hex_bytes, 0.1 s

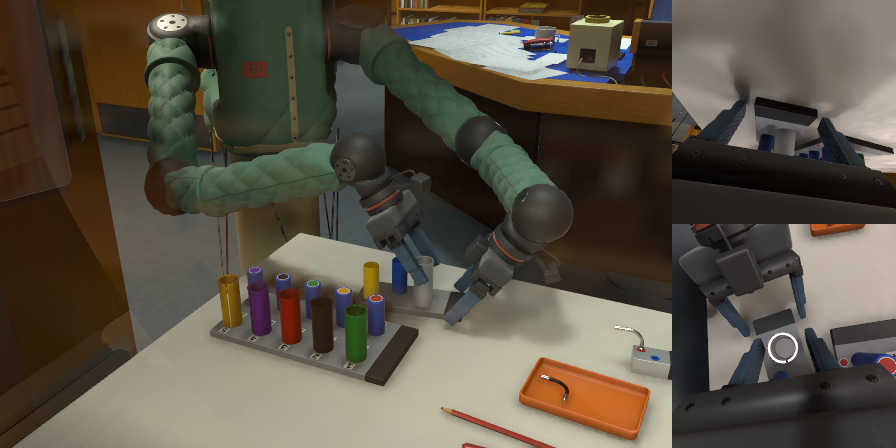R 131 532 968, 51 83 -23, -41 0 -91, 54. L 184 592 965, -54 82 18, -31 0 -95, 95. Camera 610, -1 42 91, 100 3 0

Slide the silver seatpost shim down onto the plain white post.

82B7FB74E8008008008337EF8047DF80080080021F
